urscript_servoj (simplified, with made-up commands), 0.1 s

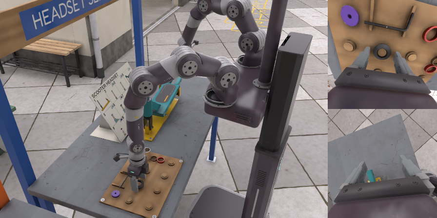R joints 10 35 44 78 -66 35 -41, 451 -374 212, 2 -54 -84, -100 -2 0, 94. L joints 45 66 31 81 3 2 142, 304 434 24, 0 0 -100, 17 -98 0, 68. Torso joints 832. Base. Camera -263 1145 1008, 43 -71 -55, -86 -51 -1
right: servoj([0.1690, 0.6048, 0.7670, 1.3652, -1.1575, 0.6168, -0.7187])
right: rq_move(1)
left: servoj([0.7906, 1.1509, 0.5491, 1.4063, 0.0521, 0.0275, 2.4746])
left: rq_move(70)
set_torso([0.832])
set_base([0.000, 0.000, 0.0000])

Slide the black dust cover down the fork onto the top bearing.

left: servoj([0.7908, 1.1628, 0.5428, 1.4005, 0.0422, 0.0289, 2.4846])
left: rq_move(84)
set_base([0.000, 0.000, -0.0001])
